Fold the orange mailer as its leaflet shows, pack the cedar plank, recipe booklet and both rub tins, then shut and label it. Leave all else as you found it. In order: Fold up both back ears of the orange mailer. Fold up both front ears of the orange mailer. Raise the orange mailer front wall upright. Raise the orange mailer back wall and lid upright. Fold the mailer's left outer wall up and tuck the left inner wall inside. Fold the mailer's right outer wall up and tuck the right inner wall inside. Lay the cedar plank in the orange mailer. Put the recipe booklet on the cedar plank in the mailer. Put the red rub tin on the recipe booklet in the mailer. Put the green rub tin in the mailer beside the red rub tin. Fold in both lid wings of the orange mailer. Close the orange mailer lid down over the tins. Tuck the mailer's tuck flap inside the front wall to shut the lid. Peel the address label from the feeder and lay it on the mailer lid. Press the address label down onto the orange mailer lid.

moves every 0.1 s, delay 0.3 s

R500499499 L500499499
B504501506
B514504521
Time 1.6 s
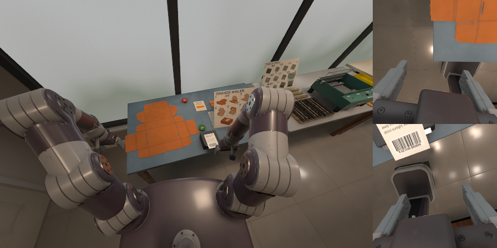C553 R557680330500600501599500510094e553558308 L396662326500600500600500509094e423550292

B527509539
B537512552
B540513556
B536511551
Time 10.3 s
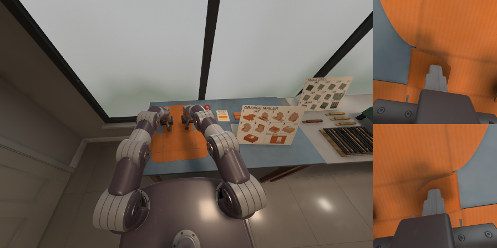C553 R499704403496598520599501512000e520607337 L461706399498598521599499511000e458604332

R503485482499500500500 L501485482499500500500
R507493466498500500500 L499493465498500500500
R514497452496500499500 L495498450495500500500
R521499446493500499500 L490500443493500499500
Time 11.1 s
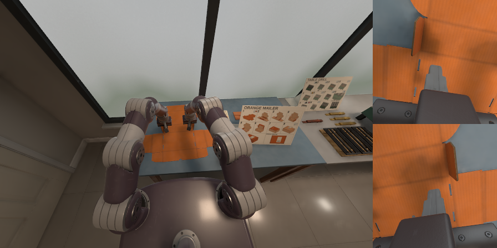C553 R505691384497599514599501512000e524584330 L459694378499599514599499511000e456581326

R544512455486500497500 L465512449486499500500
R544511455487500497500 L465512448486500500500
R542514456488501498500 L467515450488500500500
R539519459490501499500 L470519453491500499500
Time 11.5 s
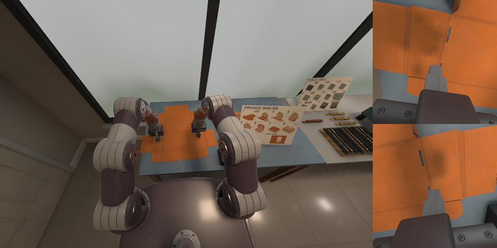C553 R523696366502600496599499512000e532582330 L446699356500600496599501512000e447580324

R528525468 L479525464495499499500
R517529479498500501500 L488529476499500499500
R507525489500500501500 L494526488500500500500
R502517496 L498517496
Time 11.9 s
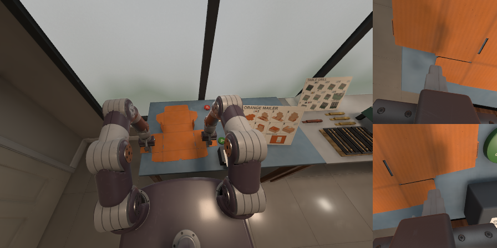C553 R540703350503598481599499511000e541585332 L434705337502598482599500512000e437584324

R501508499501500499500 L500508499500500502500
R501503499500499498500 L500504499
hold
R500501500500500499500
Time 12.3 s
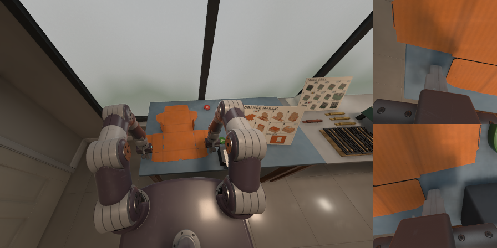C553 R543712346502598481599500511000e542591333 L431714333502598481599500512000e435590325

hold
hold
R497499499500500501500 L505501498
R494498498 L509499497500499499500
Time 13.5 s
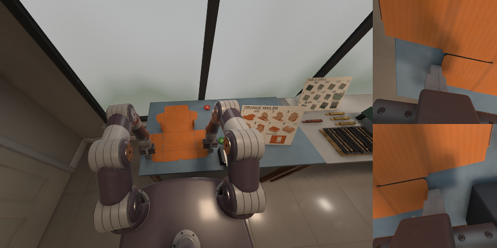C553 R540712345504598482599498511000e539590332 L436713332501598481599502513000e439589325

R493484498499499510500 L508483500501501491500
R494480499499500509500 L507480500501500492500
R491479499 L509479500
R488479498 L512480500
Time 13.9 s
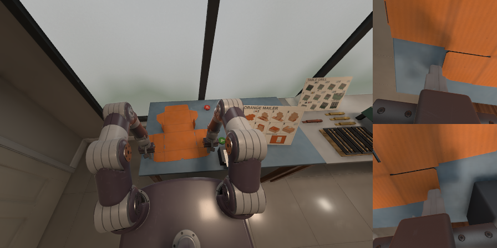C553 R538707345495598480599508513000e542587331 L438709333509598482599493511000e437585323

R484480498501500499500 L516480501501500501500
R480483497501500498500 L520482501501500502500
R475488496502500496500 L526488502501500503500
R472493497502501495500e485495495 L529494502501499503500e526493503
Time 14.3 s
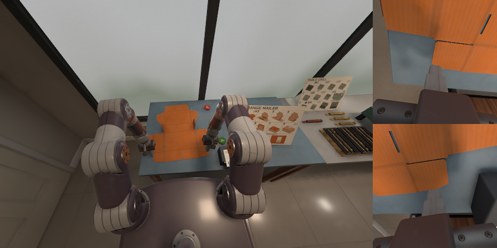C553 R533698345491598480599511513000e541579328 L443700333512598483599490511000e440578321

R480497498e483498496 L520498501501499502500e514498503
R492499499
L501499499500500500500
hold
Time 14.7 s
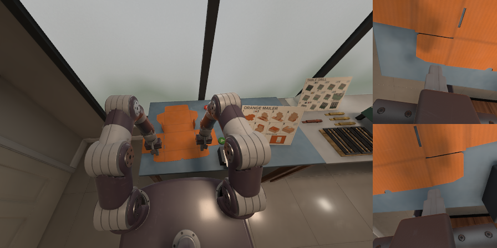C553 R523696344496598483599506512000e532577326 L452698335508598484599494512000e449575321

L500499499
hold
hold
L500500500
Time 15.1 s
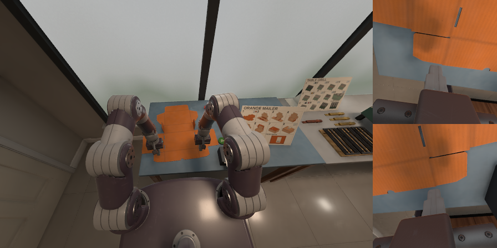C553 R523696343496598483599506512000e532577326 L453698335508598484599494512000e449575321

L500500500
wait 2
R514496502500499497500 L491496498499500503500
R530493505500498495500 L481493496498499507500
R541497507499499494500 L472497495498498507500
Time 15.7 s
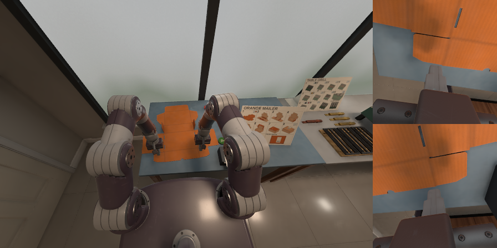C553 R523696343496598483599506512000e532577326 L453698335508598484599494512000e449575321

R545505507499499495500 L468505494498498505500
R541521505 L468520494
R532534504500500501500 L471533495500499499500
R518538501 L482538497
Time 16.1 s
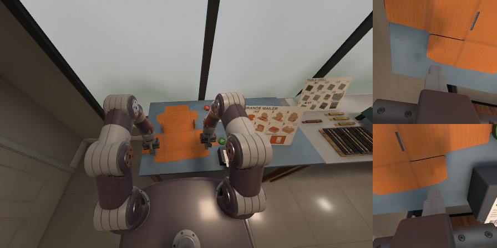C553 R537696347503598481599500514000e539577328 L443698333501598481599502514000e445575321

R506534500 L493535499500500499500
R497522498 L503522499
R492510497 L509510499
R489502497 L512502500501500501500
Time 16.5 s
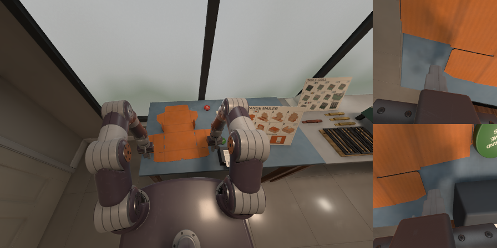C553 R546710348502598481599501513000e545590332 L435712332503598481599500515000e437588325

R488500497500500499500 L512500501
R492499499 L508499501500500501500
hold
R495499498500499503500 L505497500501500498500
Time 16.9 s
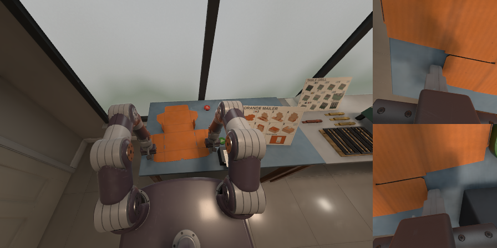C553 R542713347503598481599499513000e542592333 L439715332501598481599501515000e441590326

R499496499499499505500 L502494500501501497500
R499491499499500507500 L501490500501501495500
R499486499499500508500 L502487500501501494500
R497483499499500508500 L504483499501501494500
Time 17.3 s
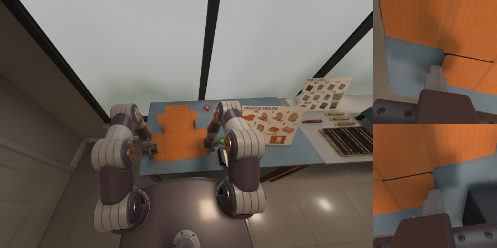C553 R541712347501598481599502514000e542591333 L440714332502598481599501514000e442589326

R494481498499500508500 L506481499500501495500
R491479498 L509480500500500496500
R488479498500500502500 L512479501501500498500
R484480497501500499500 L516480501501500501500
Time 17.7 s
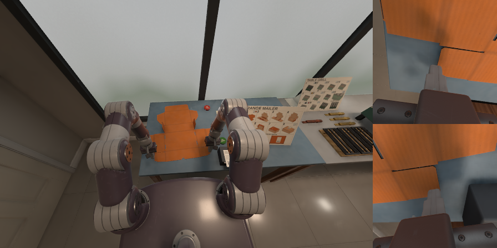C553 R539706347490597479598513514000e546587331 L441707333509598482599493513000e440584324

R479482497501500497500 L521482501501500503500
R474488496502500495500 L526488502501499503500
R472493496502500494500 L528493503
R481497497 L519497502
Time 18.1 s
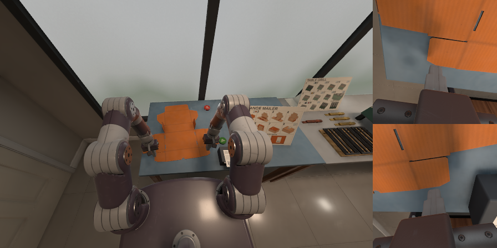C553 R533698346491598481598512514000e541579328 L448700334509598484599494513000e445576321

L508499500500500500500
hold
hold
R514496502500500497500 L489496498499499503500
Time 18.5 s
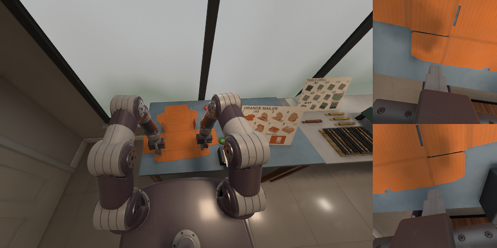C553 R525696345496598482599507514000e533577327 L456698335507598484599495513000e452575321

R528493506500499494500 L476493497498499506500
R539498508500499494500 L467497496498499506500
R543507508499500495500 L463507495498499505500
R539522506499500498500 L465523495498499502500
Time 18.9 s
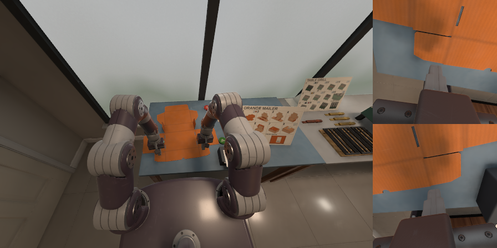C553 R531695346500598482599503515000e536576327 L451697334503598483599499514000e450574321

R531535504500500500500 L471535496499499499500
R517538501 L483538496
R505532500501500500500 L495532498
R496521498 L504521499
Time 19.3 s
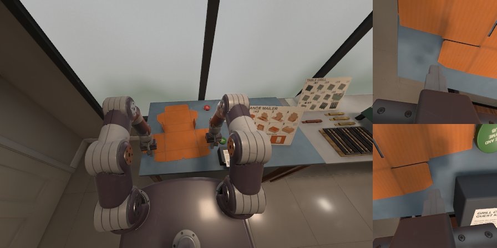C553 R546703349502598481599500515000e545584332 L438705333502598480599502516000e440582323

R491510497 L509510500
R489503497 L511503500
R489500498500500499500 L511500500
R492499498 L508500500500500501500
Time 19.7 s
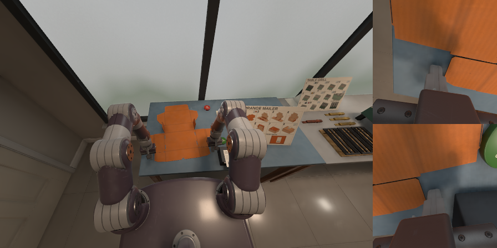C553 R546713349503598481599500515000e545593334 L438715332502598480599502516000e440590326

hold
R495497498499500503500 L506498501501501498500
R495495498499499506500 L506495501501501496500
R494491498498499509500 L506491501502501494500
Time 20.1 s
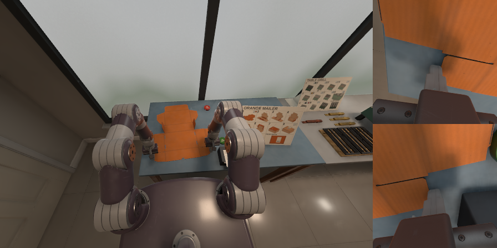C553 R544713349505598482599498515000e542593334 L440715333499598480599504516000e443590327

R493487497498500511500 L507487500502501492500
R491484496498500512500 L508483501502501492500
R490482496498500511500 L510481501501500493500
R487480496 L513480501501500495500
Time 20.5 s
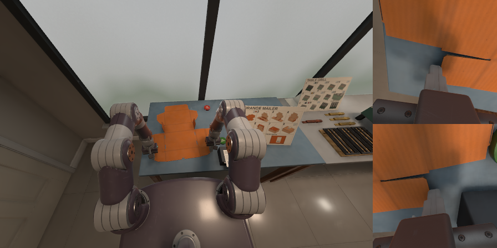C553 R543710349496598480599507515000e546590333 L441712333504598482599499514000e442587325

R485480496 L516480501
R481482495500500500500 L519482502501500499500
R477485495501500498500 L523484502501500501500
R472489496502500496500 L527488503501500501500
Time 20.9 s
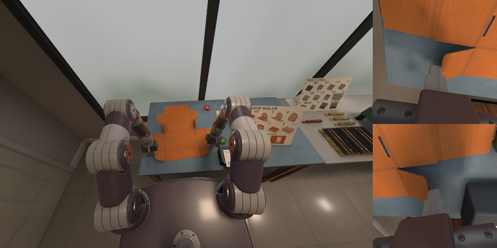C553 R539701349488597479598515515000e546583331 L445703334509598483599494514000e443580323

R471492496503500494500 L529493503501499501500
R480496496 L520497502
hold
R499499499500500500500
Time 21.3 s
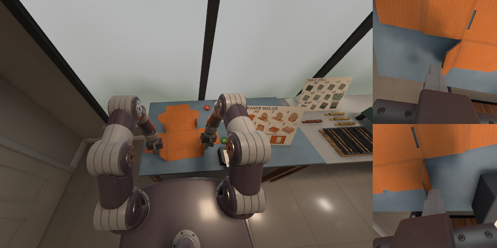C553 R528697347494598482598509515000e536578328 L455698335507598484599496515000e452576321

hold
L500499499
hold
hold
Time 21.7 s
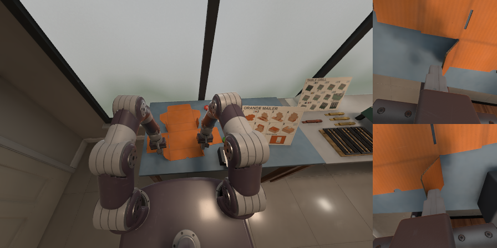C553 R526696346496598483599507515000e534578327 L457698335507599484599495515000e453575321

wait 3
R504502502501499498500 L523501502501499504500
R506504504502498496500 L544504505502499508500
R496508501502499494500 L547508506501500509500
R483512497501500494500 L535512504499500507500
R476517496501500495500 L524517503499500505500
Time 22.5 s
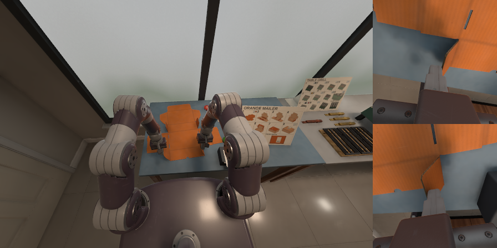C553 R528697347498599483599505516000e535578328 L464699337504599485599499516000e462576321

R478520496501500496500 L518520502500499504500
R485522497 L513522501
R492521498500500499500 L509521501
R497515498 L504516500500500500500
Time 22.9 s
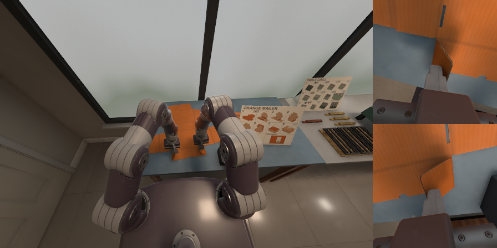C553 R521703346506599485599497517000e525584329 L477705339493599484598509516000e474584322

R499507499 L500507499
R500493499 L499493499
R499481499501500500500 L500480499
R498468499 L502468500501500500500
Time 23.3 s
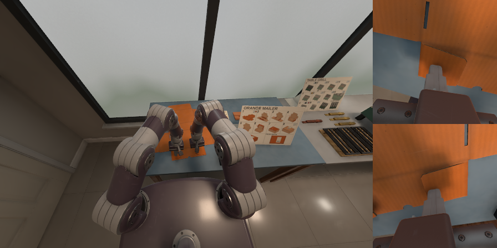C553 R518710346507599485598495517000e522590330 L480712339492598484598511516000e476591324

R497462499501500499500 L503462499
R497466499 L502465499
R498475501 L501475499500502500500
R497486512501500501500 L499485497498510498500
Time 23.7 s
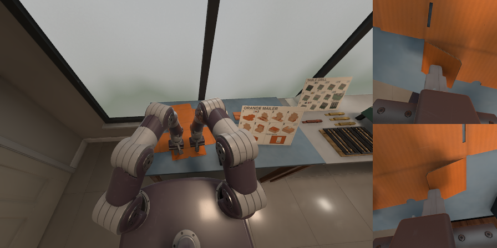C553 R517701346507599486599495516000e523580326 L480703339492599485598511517000e476581320

R496494523501500503512 L497494493496519496500
R498501530502499504500 L495499488494526494500
R502505533503498503518 L495502483494531493500
R505509532504497502500 L496504478494534494500
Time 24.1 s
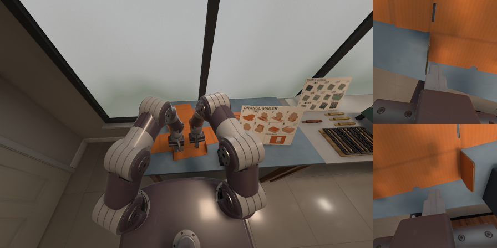C553 R516693349507599487599495517000e524576326 L480694339492599485599509507000e474575318

R507511530505497502519 L496505476495534494500
R509512529505497502500 L496506476495534494500
R509512529505497502520 L495507478495534494500
R509516526505499501500 L492508483496534493500
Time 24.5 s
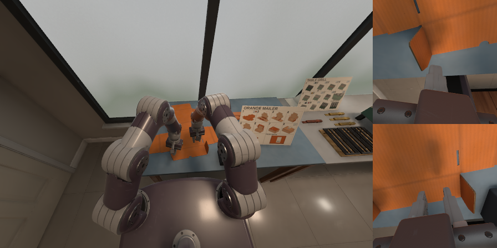C553 R517695362503600491598499519045e527583330 L479695332493598480593499463000e474575317

R509520523505502501519 L488509489496534492500
R509522521505503501500 L486509493496534491500
R509523519505504501506 L485510495497532491500
R506521514504503500500 L488508497498525493500
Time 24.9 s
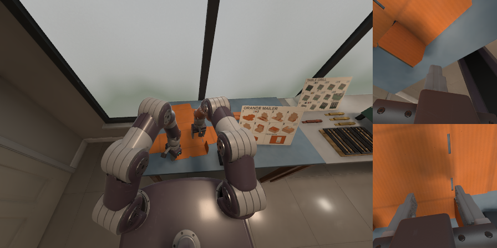C553 R520702374501600497598500522084e530591335 L476699324492597478564488424000e473576317

R504519508503502500500 L491504500499518495500
R502517503502501500500 L494501502500512497500
R501516500 L495500502501507498500
R500514498 L497500502501503499500
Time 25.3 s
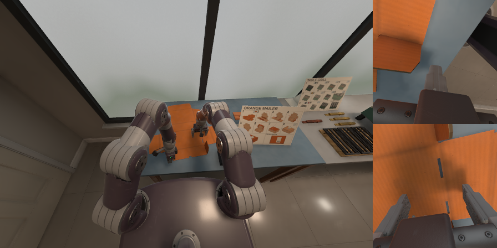C553 R523711382500600502598500517094e532601338 L471703322494597477527479406000e470579319

hold
hold
L500500501500500500500
hold
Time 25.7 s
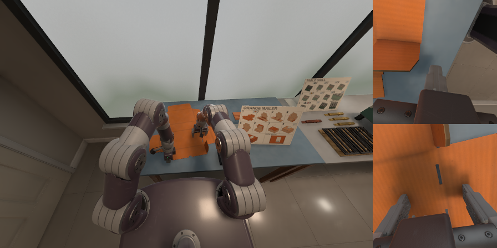C553 R524713384499600503599501517094e532603340 L469703325494597478517480404000e469579322

hold
hold
hold
L501500502
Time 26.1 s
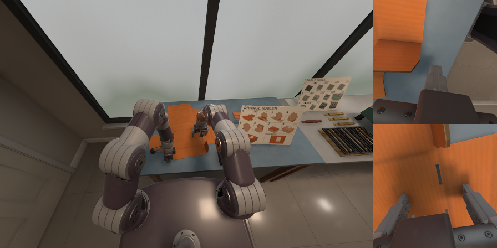C553 R523713384499600503599501517094e532603340 L469703324494597478517480404000e469579321

L501500504
hold
hold
hold
R496511495501501499500 L496500500500501499500
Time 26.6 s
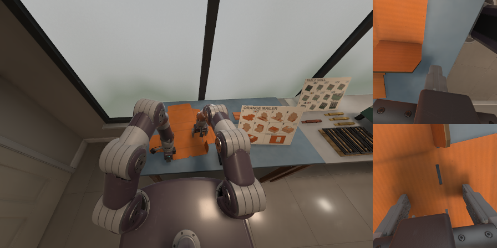C553 R523713384499600502599501517094e532603340 L469703325494597478517480404000e469579321

R492508492501502499500 L492500499
R487508488501504500500 L489500498499502499500
R485508486501504500500 L487500496499502499500
R483508484500504500500 L486499495500502498500
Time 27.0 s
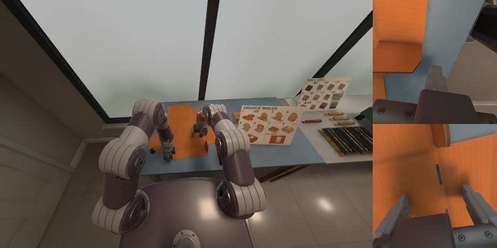C553 R522713383499600503599500516094e531602339 L468703324495598478516480403000e467579321

R483508484500504499500 L485499495500502498500
R484508484500504499500 L486500496500502498500
R486508485500504499500 L487500497500502499500
R491508489 L492500498
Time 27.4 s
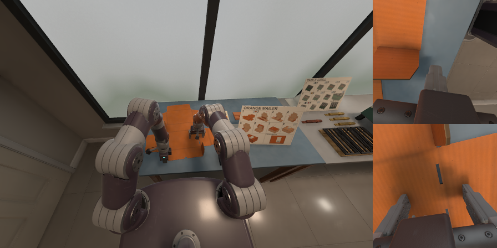C553 R516713378499600504600500510093e527600337 L462703322497597478513478403000e462578321

L497499499500501500500
hold
hold
hold
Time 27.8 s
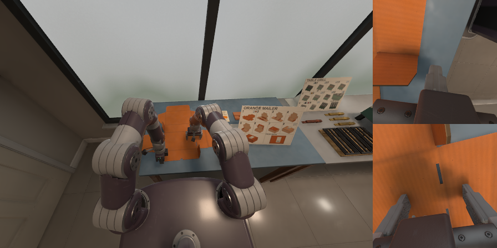C553 R512713376499600504600501506094e524599336 L459703322497597478511478403000e459578321

hold
L500500499
hold
L500500499
L500500499
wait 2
R501511496 L500501506
R501513496 L500501512
R501513496499500499500 L500498513
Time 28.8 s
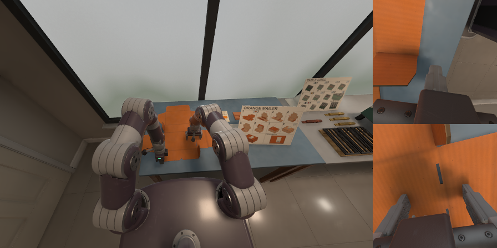C553 R512713375499600504600501506094e524599336 L459703321497597478511478403000e459578321

L499494511
L499490511502499500500
L499488511503500499500
L499486514503500499500
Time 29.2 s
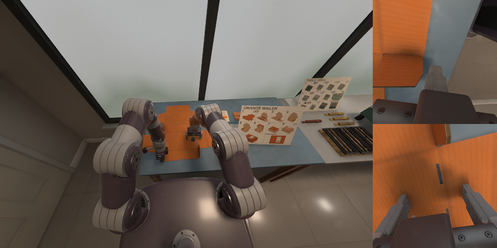C553 R512713376499600503600501506094e524600336 L459703326497597478511478403000e459579322

L498485519503500499500
L498486523504500500500
R501513495 L498488526504500500500
L498491527504500499500
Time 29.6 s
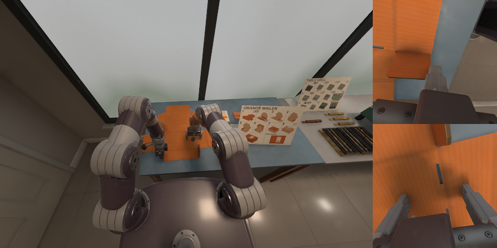C553 R512713376499600503600501506094e524600337 L458698331498598481511482402000e457574321

L498494529505500499500
L498499530505500499500
L498503530505500500500
L498508529505500500500
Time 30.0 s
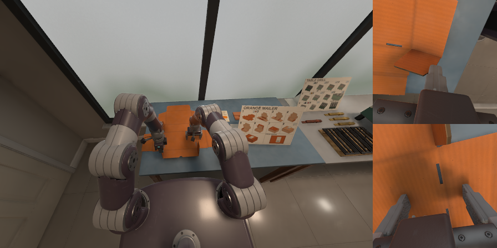C553 R512713376499600504600501505094e524600337 L457693340499599486511486402000e456572321

L498512526504500500500
L498514520503500500500
R503512496500497499500 L498515513502500500500
R510503501503496500500 L499513505
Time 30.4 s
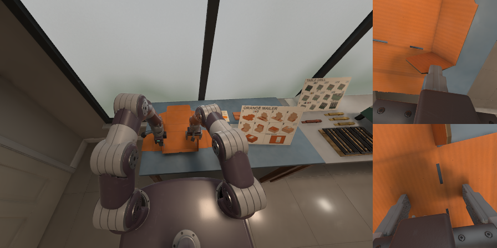C553 R512713376499600504600501505094e524600337 L456693352499600493511493401000e455575323

R517495507507494501500
R514493508512495501500
R506493504515497501500
R501495498516499501500
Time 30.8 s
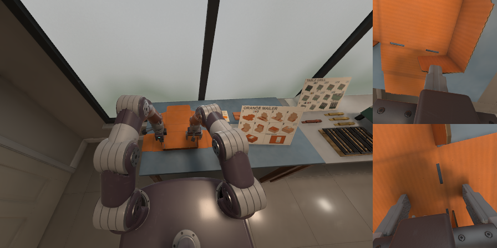C553 R514712376499600506600501507094e527598336 L456695357500600496511496401000e455578324

R498497498516499502500
R497505499513500502500
R499512500510500500500 L500502498
R501512499506500499500 L500496504502500500500
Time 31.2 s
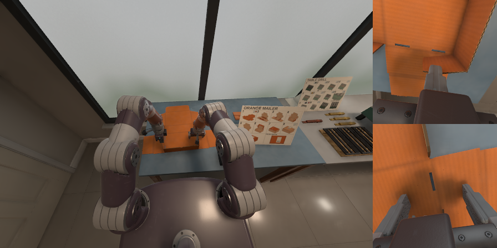C553 R517710377496596526599501511094e528595329 L455696356499600495511495401000e454578323

R501510497 L499489512505500499500
L497485528508500499500
L496487540510500500500
L496490549511500500500
